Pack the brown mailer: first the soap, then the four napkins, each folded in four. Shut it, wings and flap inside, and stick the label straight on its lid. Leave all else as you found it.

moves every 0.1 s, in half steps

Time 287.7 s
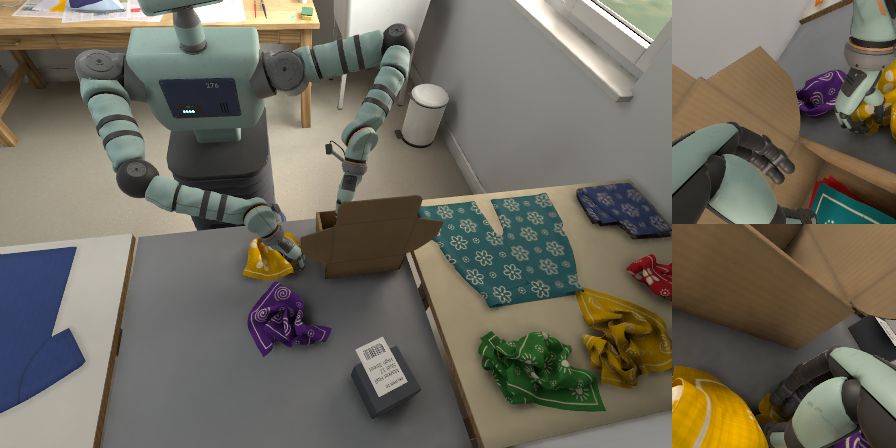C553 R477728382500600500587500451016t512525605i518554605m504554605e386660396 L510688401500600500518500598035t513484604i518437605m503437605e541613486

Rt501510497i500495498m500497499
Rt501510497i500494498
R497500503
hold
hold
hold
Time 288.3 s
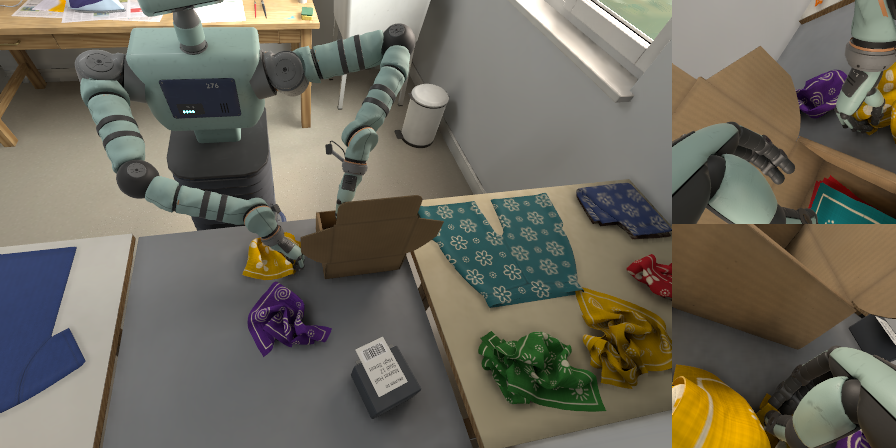C553 R477728382500600500587500451002t513535602i518548603m504551604e386660396 L510688401500600500518500598035t513484604i518437605m503437605e541613486

Rt500501500
R498496501i500499500
R498494501
Rt500501500m500499500
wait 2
Rt500499501i500500501
Rt500501500i500499500
Rt500502500i500498500
Rt500503499m500499500
hold
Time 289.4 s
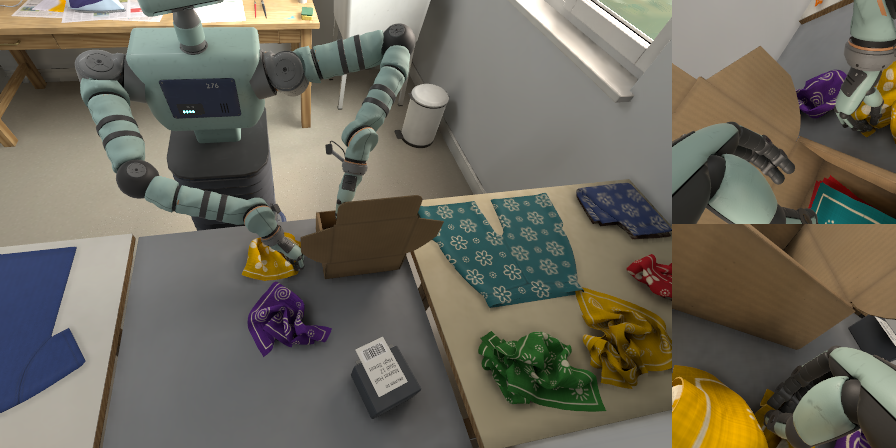C553 R477728382500600500587500451000t513536602i518547604m504549604e386660396 L510688401500600500518500598035t513484604i518437605m503437605e541613486

Rt500503499i500497499m500498500
hold
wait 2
R496484501
R496470499
R492456494
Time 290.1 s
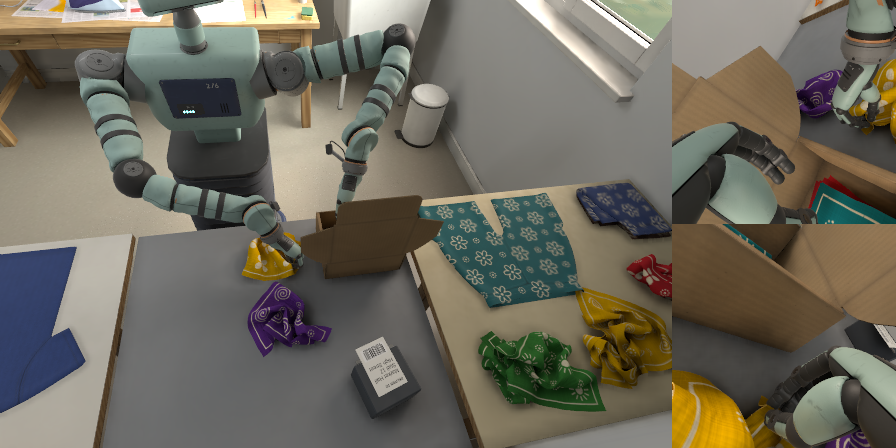C553 R477724381500600500587500451000t513536602i518547604m504548604e385658395 L510688401500600500518500598035t513484604i518437605m503437605e541613486

R487446494
R478446493
R474448492
R476456493
R479468495
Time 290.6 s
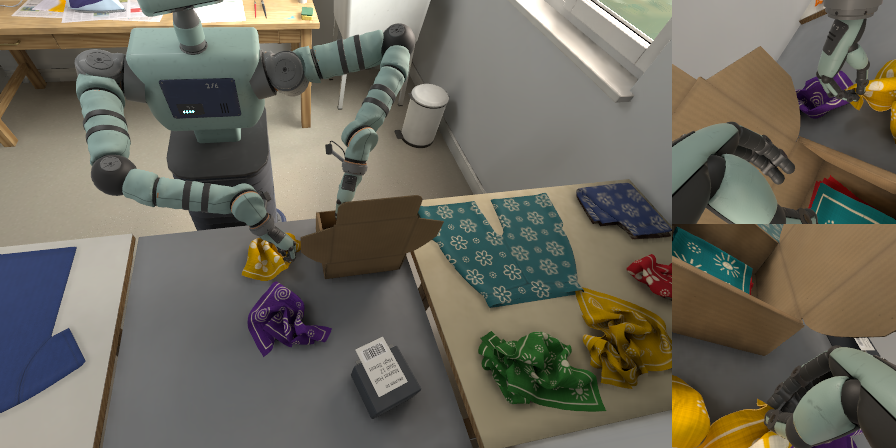C553 R472711379500600500587500451000t513536602i518547604m504548604e379651390 L510688401500600500518500598035t513484604i518437605m503437605e541613486

hold
R496494499
hold
hold
hold
R488476502497502497500
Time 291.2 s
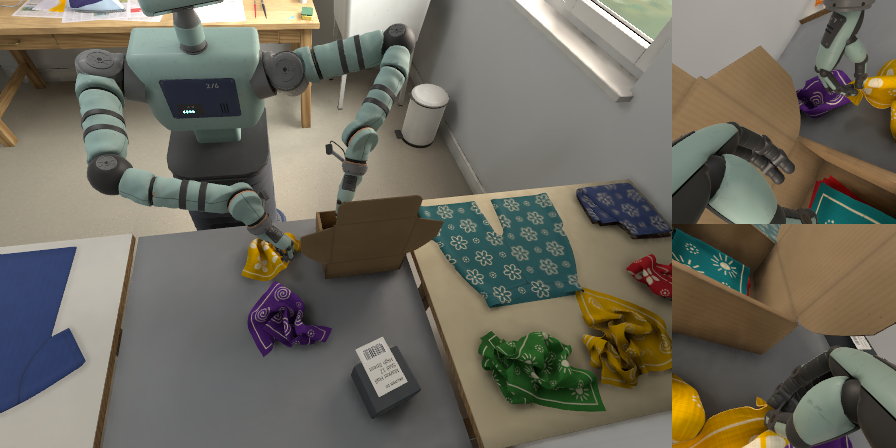C553 R471710378500600500587500451000t513536602i518547604m504548604e378650390 L510688401500600500518500598035t513484604i518437605m503437605e541613486

R479454501496504495500 L496496501
R468430499495506493500e462460483 L492496501
R458414496495508491500e451450481 L490496501
R454408495494510489500e445450483 L485496501
R453408493492510490500e445452488 L483496500
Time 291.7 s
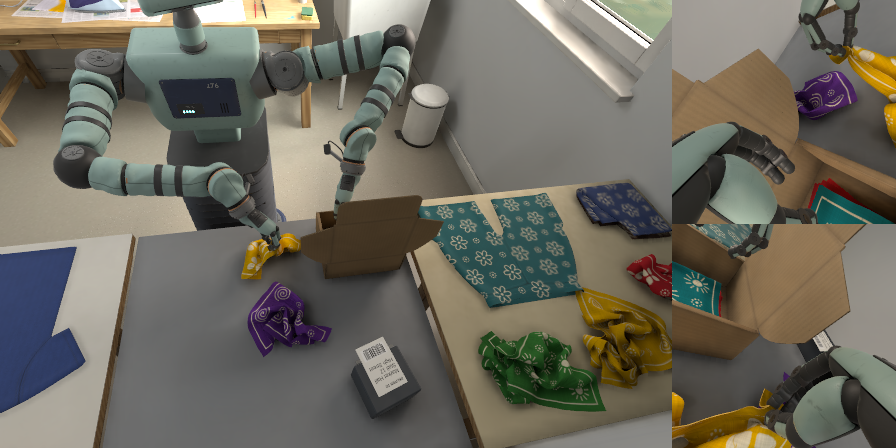C553 R462692377507600495584491446000t513536602i518547604m504548604e366639385 L509688401500600500518500598035t513484604i518437605m503437605e541614485

R451410492492508490500e444452492 L482496498
R450412490494508489500 L480498498
R447412489494510489500 L473498501494506502500
R446412485492512490500 L468496500491512503500
R445414481490514491500 L459496497489514504500
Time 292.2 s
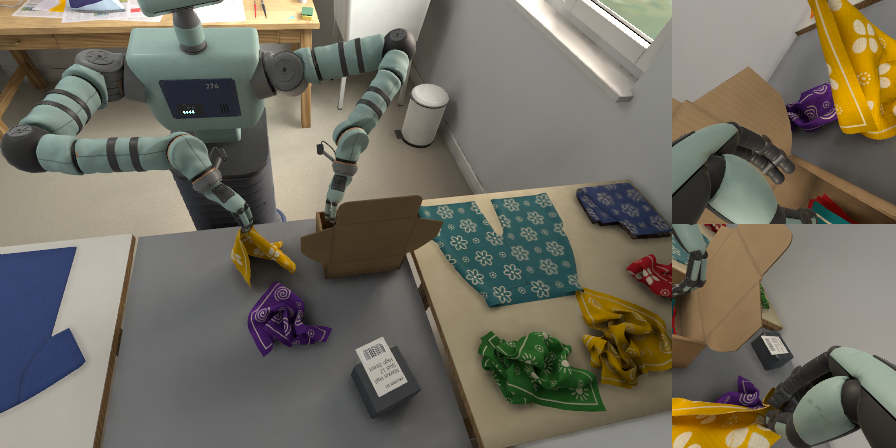C553 R449668373517598487577478439000t513536602i518547604m504548604e350627384 L503688400499600496523504597035t513484604i518437605m503437605e541616484

R441416478490514491500 L450498496486514503500
R440418474491512493500 L443498495486514503500
R441422470493512492500 L439496494487514505500
R440428468490514491500 L432498494486516507500
R438434469490514491500 L428498493484518508500
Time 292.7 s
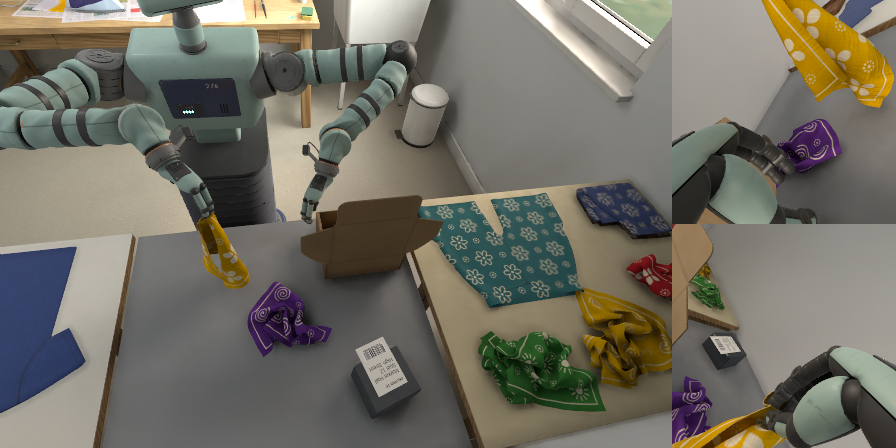C553 R434647365523594476566467433000t513536602i518547604m504548604e333617388 L487688397494599484535517592035t513484604i518437605m503437605e543622478

R437436465488516491500 L422496489482520508500
R437440460488516489500 L413498486481522511500
R435444455488516489500 L403498483479522512500e499572441
R435450455488514491500 L402498479481522511500
R446460462489512493500 L416498483484518510500
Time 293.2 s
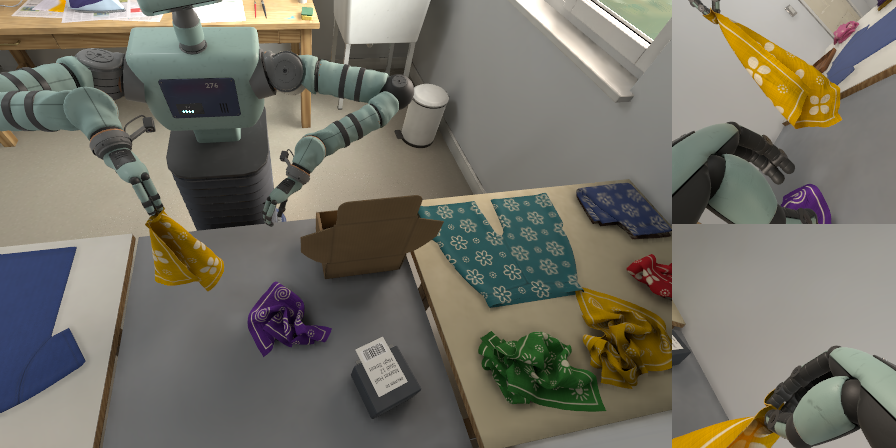C553 R417631352527589463552454429000t513536602i518547604m504548604e319613395 L463688392480593470550536578035t513484604i518437605m503437605e543639464

R462472471492510494500 L437498488487512507500
R481484488 L465496495493508505500
hold
hold
L501498502
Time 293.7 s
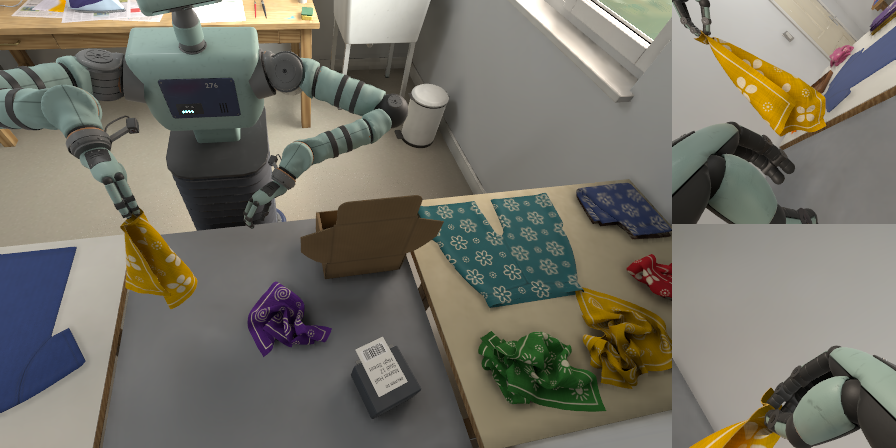C553 R412628348528587458548450428000t513536602i518547604m504548604e316613397 L454688390475591466554542573035t513484604i518437605m503437605e541646458

hold
hold
hold
R499496503 L501498502
hold
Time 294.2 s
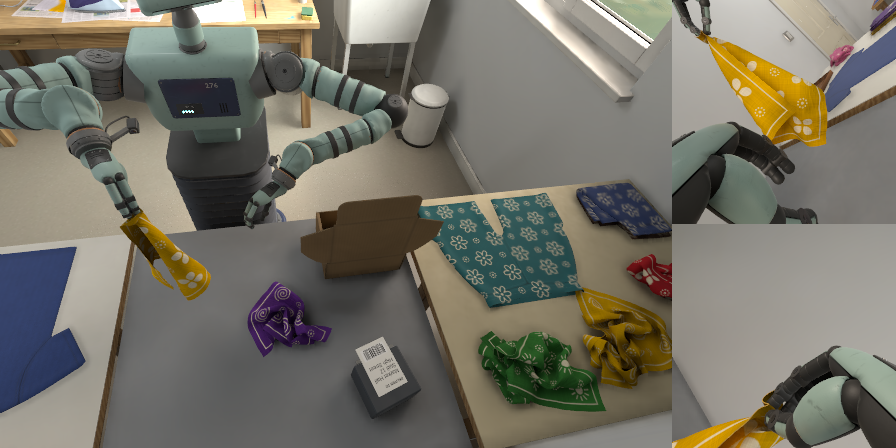C553 R412628348528587458548450428000t513536602i518547604m504548604e316613397 L454688390475591466554542573035t513484604i518437605m503437605e541646458

hold
hold
hold
hold
hold
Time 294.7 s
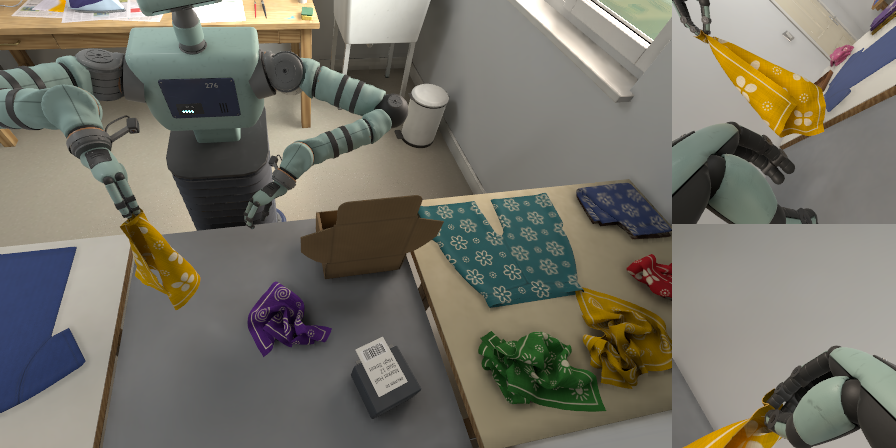C553 R412628348528587458548450428000t513536602i518547604m504548604e316613397 L454688390475591466554542573035t513484604i518437605m503437605e541646458

hold
hold
hold
hold
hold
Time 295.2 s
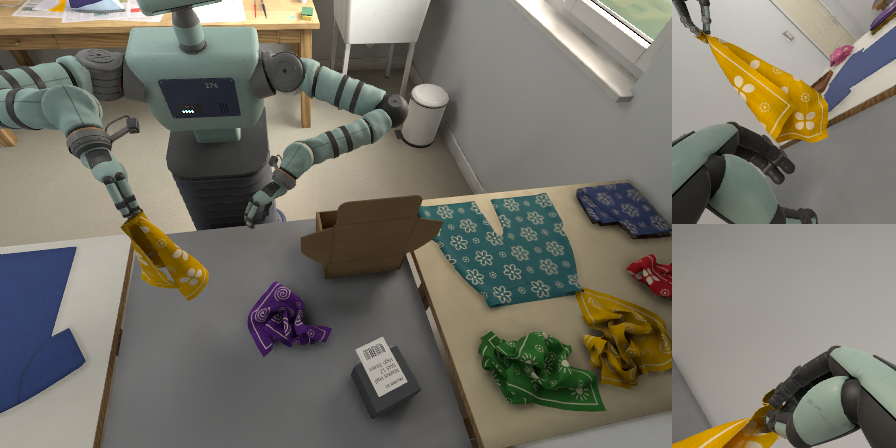C553 R412628348528587458548450428000t513536602i518547604m504548604e316613397 L454688390475591466554542573035t513484604i518437605m503437605e541646458

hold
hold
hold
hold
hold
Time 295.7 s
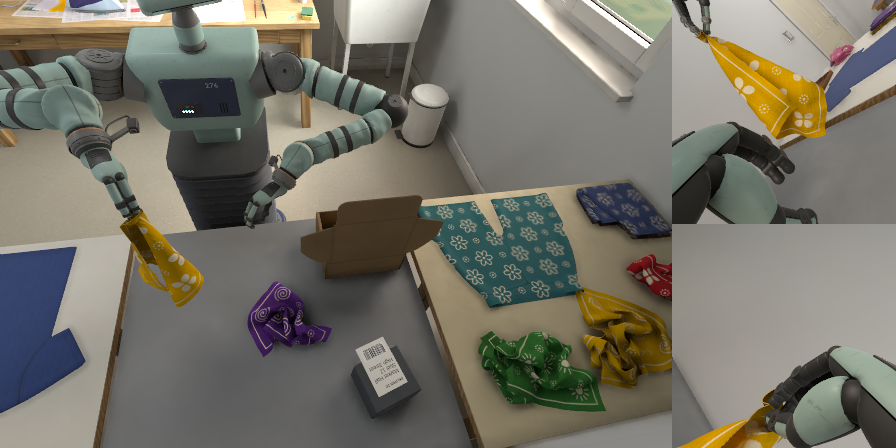C553 R412628348528587458548450428000t513536602i518547604m504548604e316613397 L454688390475591466554542573035t513484604i518437605m503437605e541646458

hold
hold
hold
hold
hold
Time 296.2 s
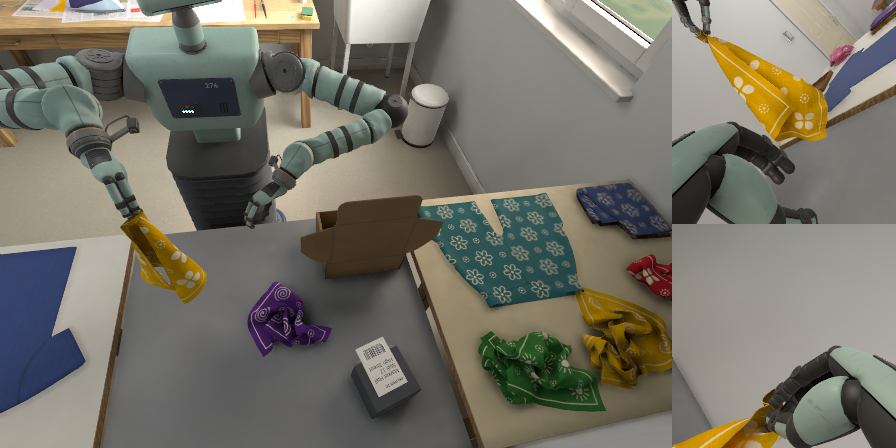C553 R412628348528587458548450428000t513536602i518547604m504548604e316613397 L454688390475591466554542573035t513484604i518437605m503437605e541646458

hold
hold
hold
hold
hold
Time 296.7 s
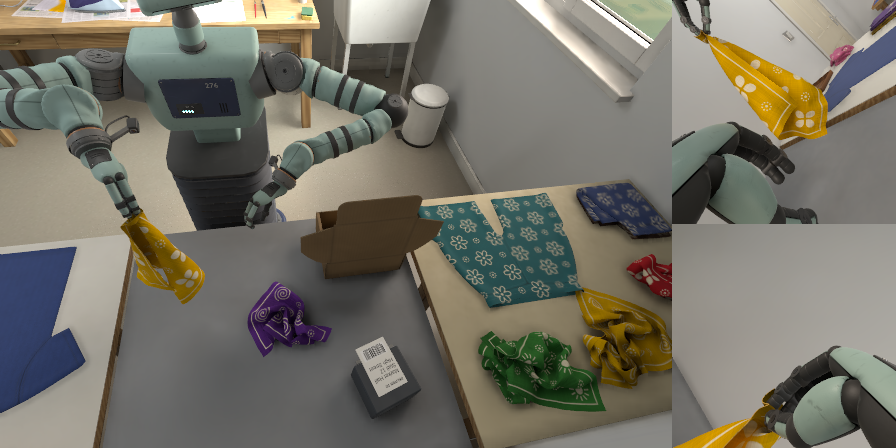C553 R412628348528587458548450428000t513536602i518547604m504548604e316613397 L454688390475591466554542573035t513484604i518437605m503437605e541646458

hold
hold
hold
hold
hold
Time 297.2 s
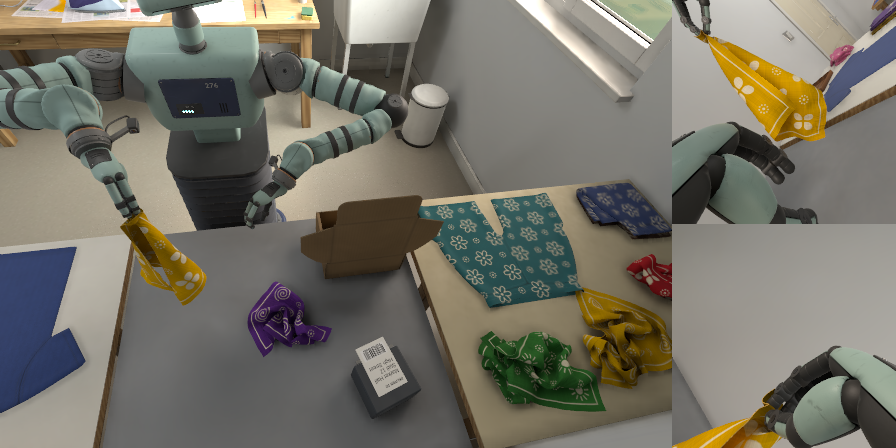C553 R412628348528587458548450428000t513536602i518547604m504548604e316613397 L454688390475591466554542573035t513484604i518437605m503437605e541646458

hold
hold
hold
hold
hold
R498498501506498504500
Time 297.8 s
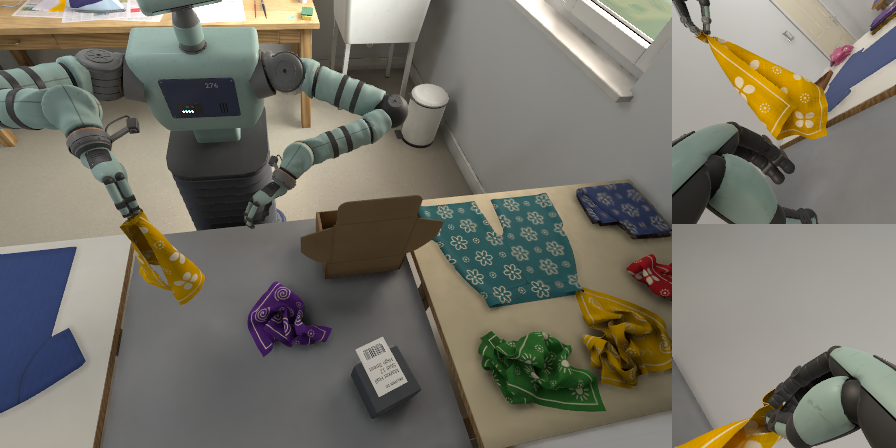C553 R412628348528587458548450428000t513536602i518547604m504548604e316613397 L454688390475591466554542573035t513484604i518437605m503437605e541646458

R500500500510496509500
R500500500515492514500
R500502500521490518500
R502502499524490519500
R502504499524490519500
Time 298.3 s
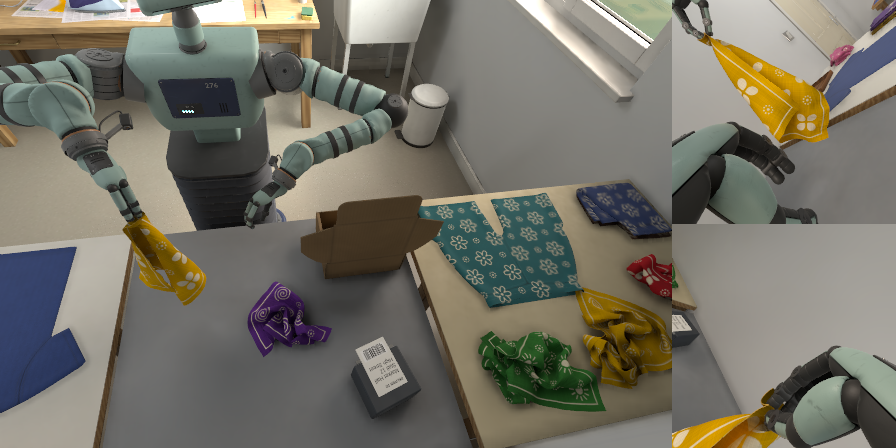C553 R412630348517595475559470425000t513536602i518547604m504548604e320609396 L454688390475591466554542573035t513484604i518437605m503437605e541646458

R500502500522488520500
R500502500522488520500
R502504499524490519500
R502504499522490520500
R502504499522490520500
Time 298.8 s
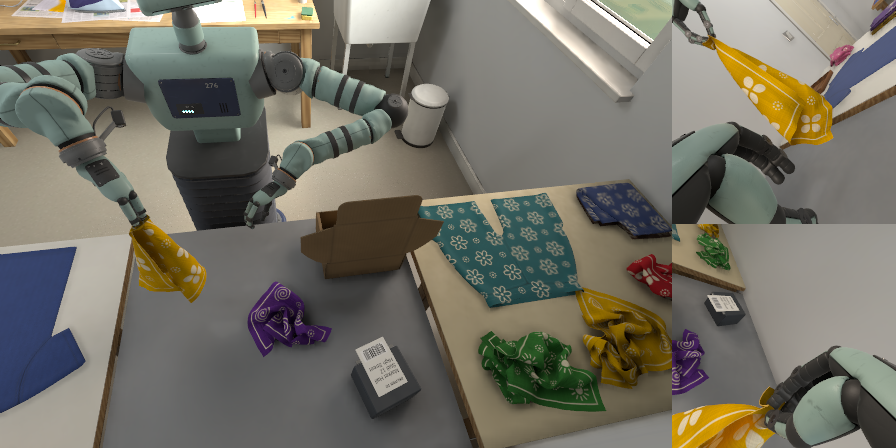C553 R412632348500600497570498429000t513536602i518547604m504548604e329606393 L454688390475591466554542573035t513484604i518437605m503437605e541646458

R502504499522490520500
R500502500518492515500
R500502500512494511500
R499500503506496506500
hold
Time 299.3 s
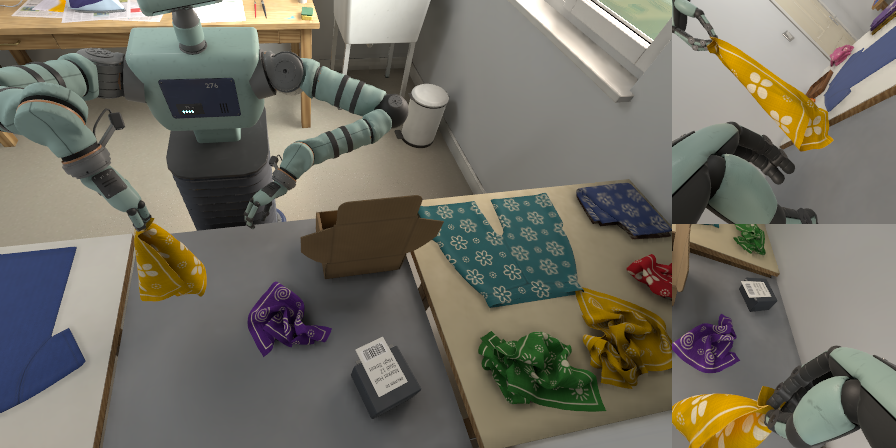C553 R413633348487598512574517435000t513536602i518547604m504548604e338605391 L454688390475591466554542573035t513484604i518437605m503437605e541646458

hold
hold
hold
hold
hold
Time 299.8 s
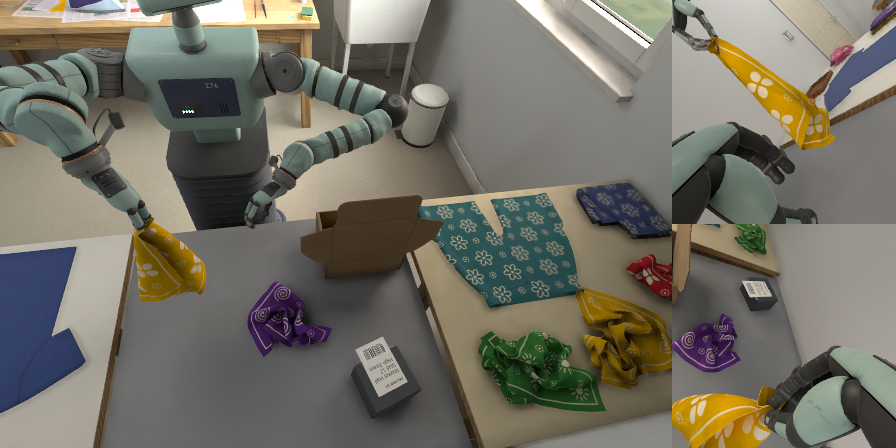C553 R412633348487598511574517435000t513536602i518547604m504548604e338605391 L454688390475591466554542573035t513484604i518437605m503437605e541646458

hold
hold
hold
hold
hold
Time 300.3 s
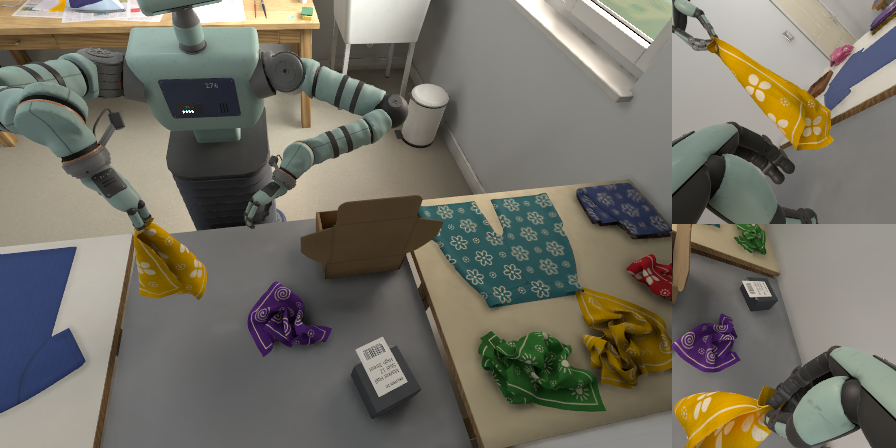C553 R412633348487598511574517435000t513536602i518547604m504548604e338605391 L454688390475591466554542573035t513484604i518437605m503437605e541646458

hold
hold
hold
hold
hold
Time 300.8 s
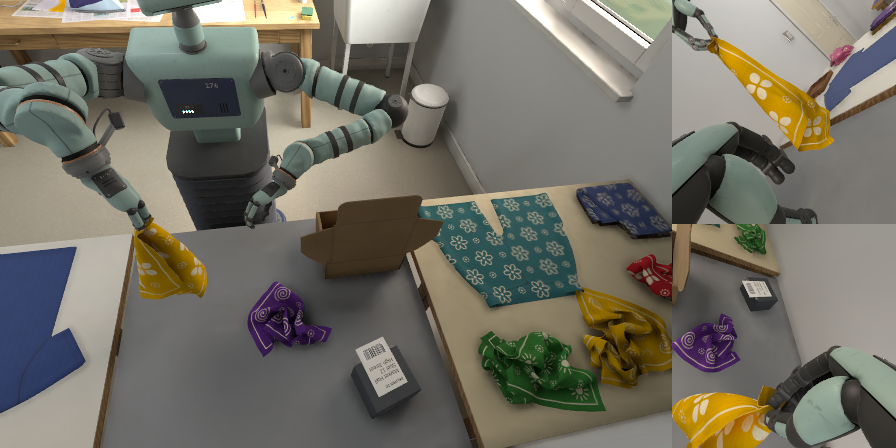C553 R412633348487598511574517435000t513536602i518547604m504548604e338605391 L454688390475591466554542573035t513484604i518437605m503437605e541646458

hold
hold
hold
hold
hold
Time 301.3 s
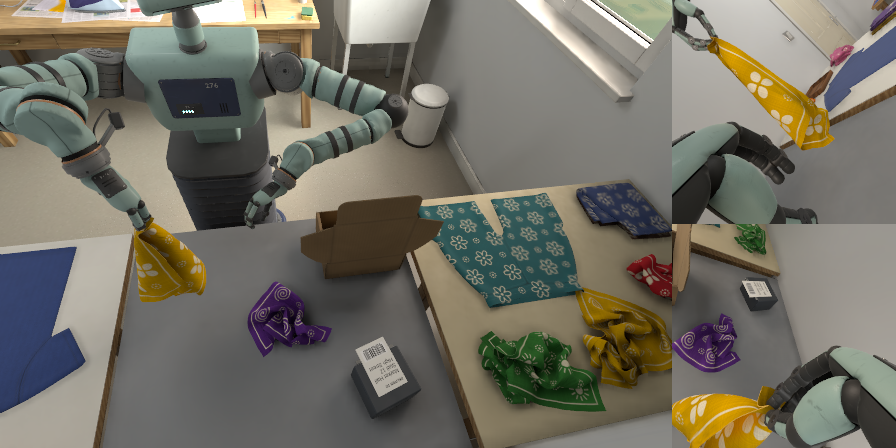C553 R412633348487598511574517435000t513536602i518547604m504548604e338605391 L454688390475591466554542573035t513484604i518437605m503437605e541646458

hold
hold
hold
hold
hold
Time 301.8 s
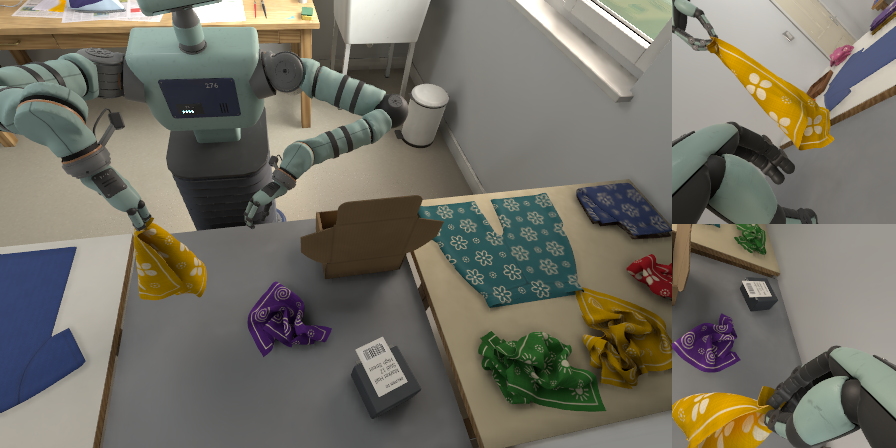C553 R412633348487598511574517435000t513536602i518547604m504548604e338605391 L454688390475591466554542573035t513484604i518437605m503437605e541646458

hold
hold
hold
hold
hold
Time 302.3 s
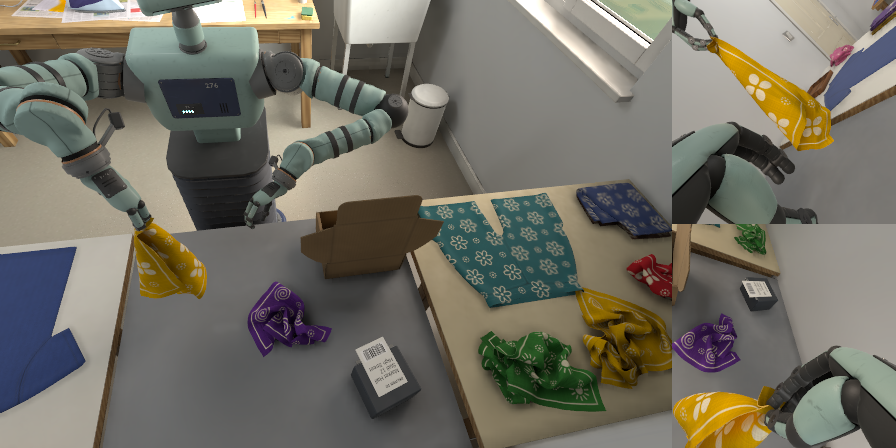C553 R412633348487598511574517435000t513536602i518547604m504548604e338605391 L454688390475591466554542573035t513484604i518437605m503437605e541646458

R498496501500506500500 L496494499499494504500t500498500i500501500m500501500
R498496501500514500500 L492490496500488511500t500496500
R499496503500522500500 L490486495500482517500t501488498i499506499m500503499
R499496503500526500500 L487482494500478523500t500498500i500501500m500501500
R500498500500528500500 L487480492500476525500t500491498i500506499m500503499
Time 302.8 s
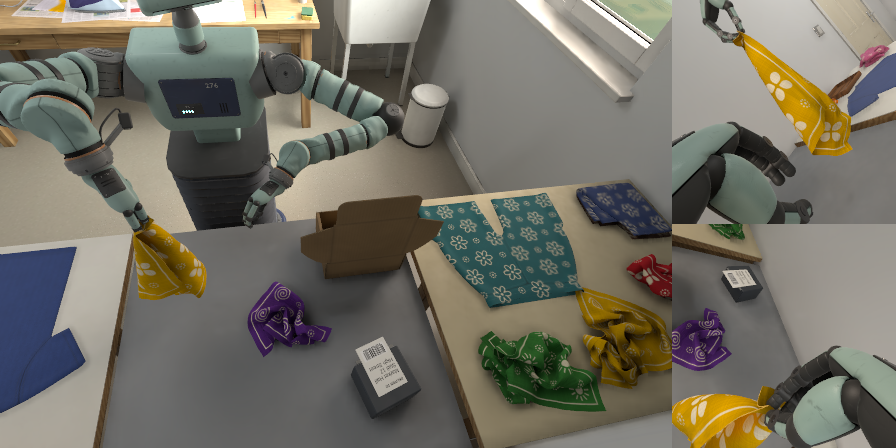C553 R413633348489598514561518423000t513536602i518547604m504548604e338603392 L452685388467586462535549580025t513478604i518441605m503439604e540654459

R500498500500530500500 L486480490500476525500t499505501i500499501m500500501
R500496500498530501500e509482507 L486482490500476525500
R498498501498528501500 L486482490500476525500i500497501
R499496503500528500500 L485480493500476525500
R499496503500530500500 L485480493500474525500e470556492
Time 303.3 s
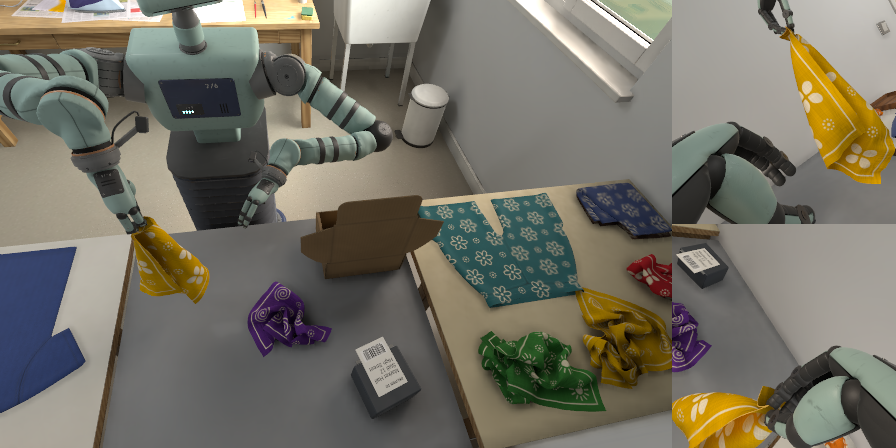C553 R413633347493598516538518409000t513536602i518547604m504548604e340598393 L448680385456577454504553585030t512482604i518440606m503439605e534669458

R500496500500530500500 L485482493500474525500e464558489
R500496500500528500500 L486480490498476526500
R498498501498528501500 L486480490498476526500
R498496501497530499500 L485482493500476525500
R501498502500530500500 L483482493500476525500
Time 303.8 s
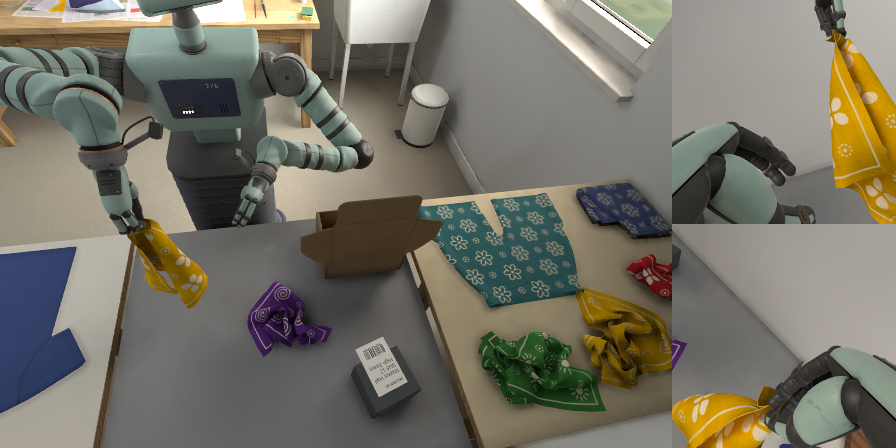C553 R413633347498599517511517402000t513536602i518547604m504548604e344594395 L444675381451566443471549582030t512482604i518439606m503439605e523685456

R501496502500528500500 L485480493500474523500
R498496501500528500500 L485482493500474525500e434550487
R498496501500528500500 L484482491500476525500
R501498502500530500500t501503499 L484480491500476525500
R501498502498530501500 L485480493500476525500
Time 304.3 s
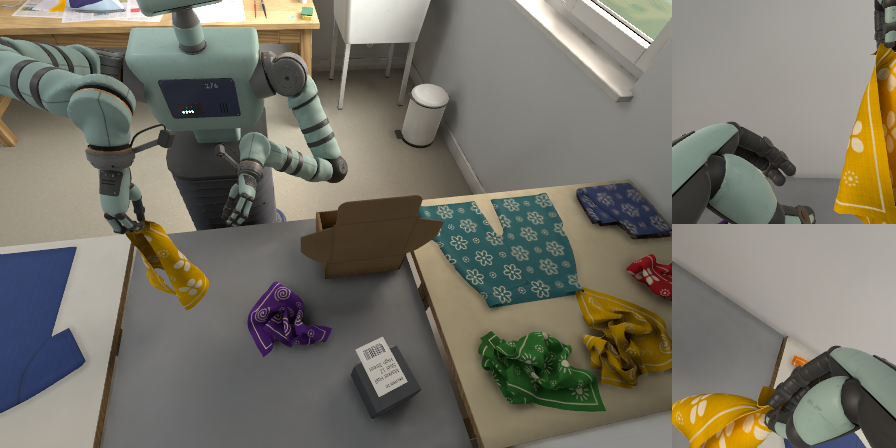C553 R414633346503598517483518403000t513536602i518547604m504548604e349590397 L440670378451554432442538572030t512482604i518439606m503439605e504699453

R501498502498528501500 L483482493500476525500
R500496500500528500500 L484482491500476523500
R501496502500530500500 L484480491500476523500e422520489
R499496503500530500500 L485480493500476525500e422514489
R501498502500528500500 L483482493500476525500e420510490
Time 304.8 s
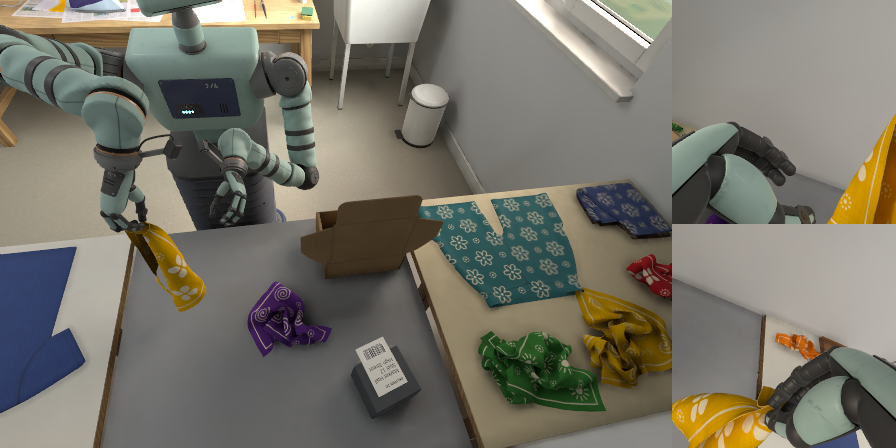C553 R414633346507598516457518411000t513536602i518547604m504548604e356587399 L437666375456543421420521556030t512482604i518439606m503439605e482706451

R500498500500528500500 L482482491500474525500e421504492
R501496502498530501500 L484480491500474525500e423498491
R501496502498528501500 L485480493500476523500e436492486
R501498502500522500500 L488484496500482519500e456490484
R501496502500516500500 L490488497501488515500e472490486
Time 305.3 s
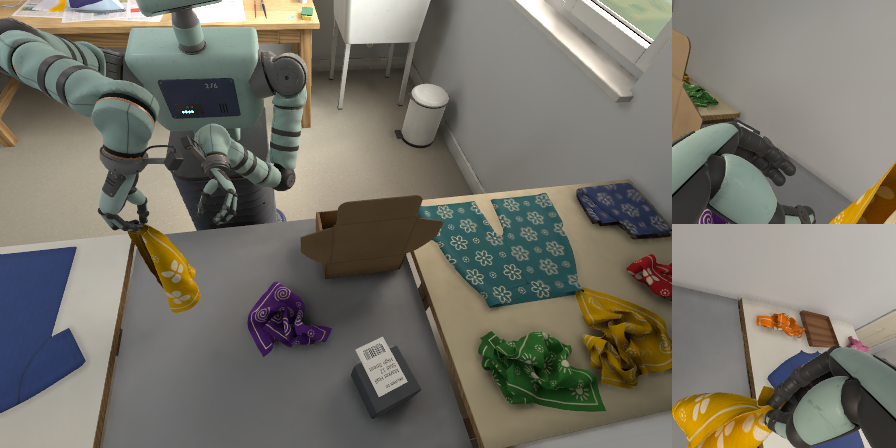C553 R415633346511598513437517424000t513536602i518547604m504548604e362586401 L433661372465535413408502538030t512482604i518439606m503439605e463706448

R501496502 L495492498501492508500
R501498504500502500500
hold
hold
hold
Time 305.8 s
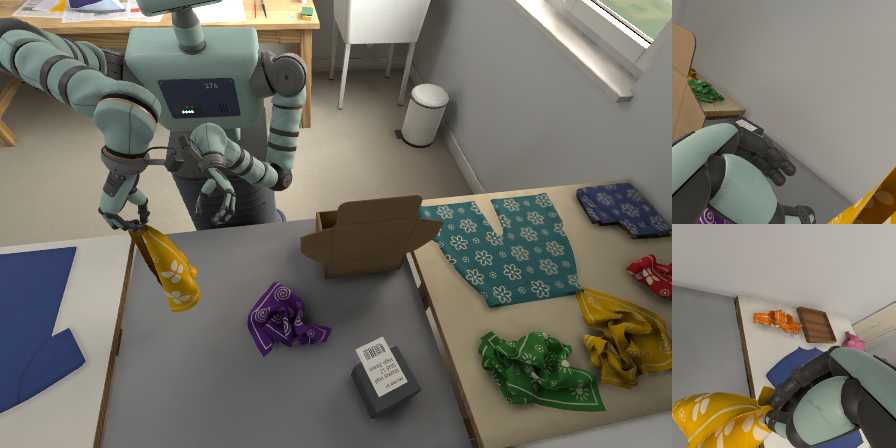C553 R415633346511598513435517426000t513536602i518547604m504548604e363585401 L433661372466535413407500536030t512482604i518439606m503439605e461705447

hold
hold
hold
L501496504
hold
